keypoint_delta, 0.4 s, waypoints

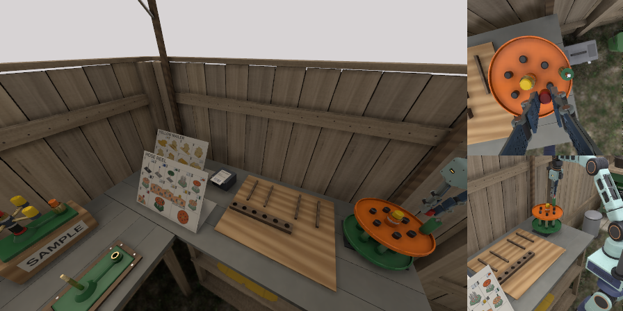R 652 433 320, 2 100 6, 91 0 -42, 22. Base. Camera 728, 0 57 82, 100 0 0

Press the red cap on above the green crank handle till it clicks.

R559510505519501490481500508 B500500500
